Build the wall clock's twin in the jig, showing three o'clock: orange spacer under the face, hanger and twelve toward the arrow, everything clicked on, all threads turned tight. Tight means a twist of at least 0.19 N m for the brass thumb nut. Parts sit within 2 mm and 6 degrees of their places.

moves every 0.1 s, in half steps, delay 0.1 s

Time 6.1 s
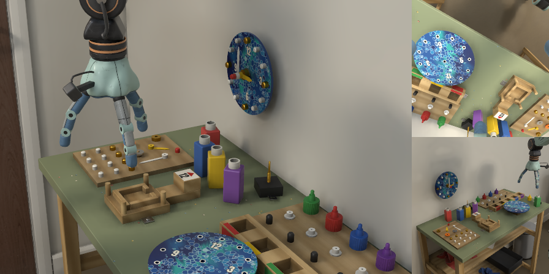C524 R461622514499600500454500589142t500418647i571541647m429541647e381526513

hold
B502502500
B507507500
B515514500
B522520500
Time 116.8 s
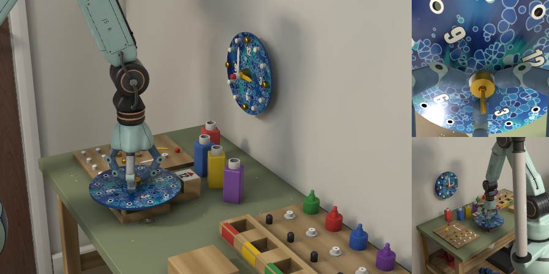C524 R461681587500600500591500458033t500475632i521512633m479512632e424540576

R500500500500400500500
R500500500500400500500
R500500500500400500500
R500500500500402500500
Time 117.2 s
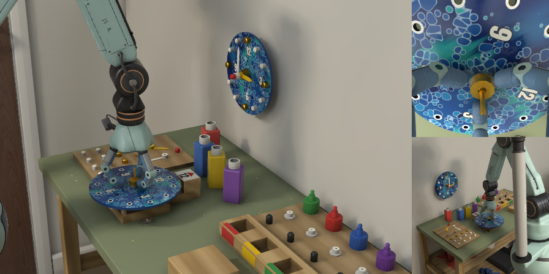C524 R461681587500600500597500523033t500475632i521512633m479512632e424540576

R500500500500400500500
R500500500499400498500
R500500500499408498500
R500500500498442501500
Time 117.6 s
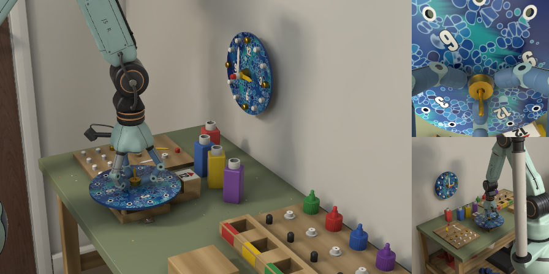C524 R461681587500600500548500588033t500475632i521512633m479512632e424540576

R500500500498478501500
hold
Rt500505500i496497500m504498500
hold
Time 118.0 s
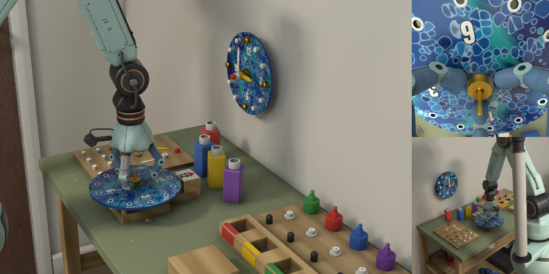C524 R461681587500600500523500597033t500475632i521512633m479512632e424540576

Ri495497500m504498500
Rt500503500i495498500m500500501
Rt500503500i495498500m499500500
Rt500501500i495497500
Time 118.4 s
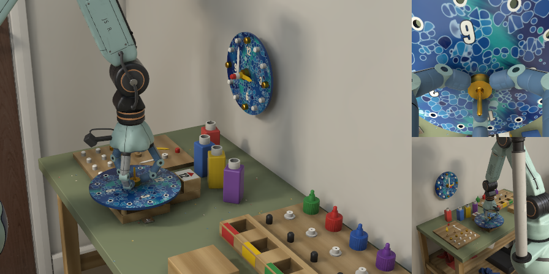C524 R461681587500600500524500597024t500480633i516509633m481511633e424540576

Rt500499499i499499499m502499499
Rt500509494i488493490m515492491
Rt500516488i479488480m523487481
Rt500516489i478488480m523487481
hold
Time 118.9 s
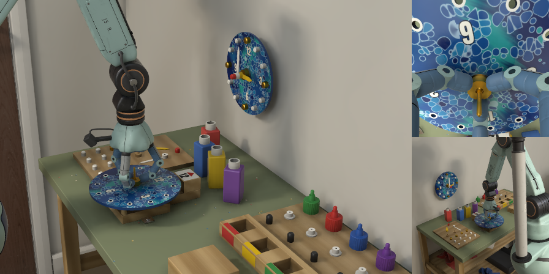C524 R461681587500600499524501597019t500482631i514508632m483510632e424540576

hold
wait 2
R500500500502502499500
R500500500502514499500
R500500500500526500500
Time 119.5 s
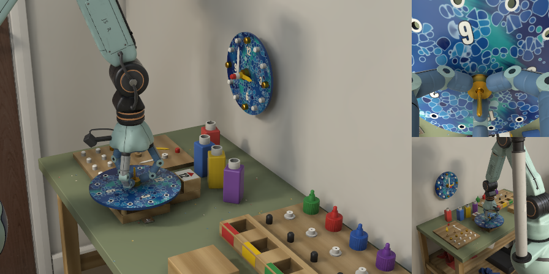C524 R461681587500600500525500597019t500482631i514508632m483510632e424540576

R500500500500532500500t500517488i476487478m523486480
R500500500500534500500t500519486i473487474m524484476
R500500500500534500500t500521483i470486470m526482473
R499500498500534500500t500522482i468487468m526481471
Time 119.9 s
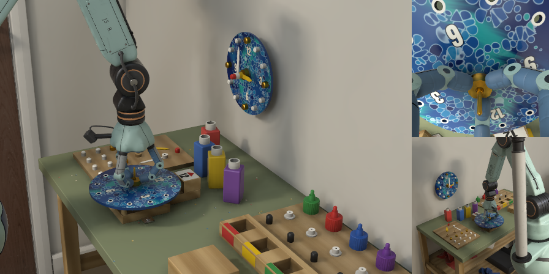C524 R461681587500600500547500588019t500483632i516505632m485512632e424540576

R499500498500534500500
R497500499500532500500m525479471
R497500499500520500500
Ri466490467m524477470
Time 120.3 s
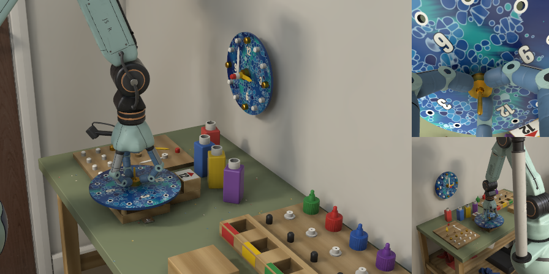C524 R461681587500600500565500576019t500483632i517503632m487514632e424541576

hold
Ri466491467m523476470
hold
R499500498500496500500i465492467
R499500498500490500500t500517487i470491474m521481477
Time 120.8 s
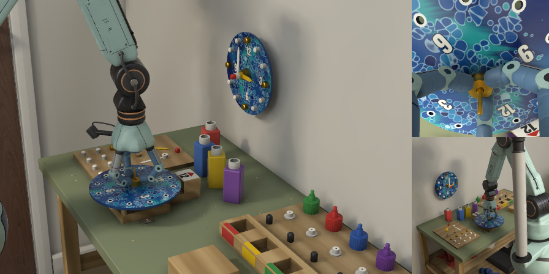C524 R461681587500600500566500575019t500483632i517503632m487514632e424540576

Rt500506496i489497494m508492494
Rt500499500i501500500m500501500
Rt500497500i503501500m498502500
Rt500494500i505502500m496503500
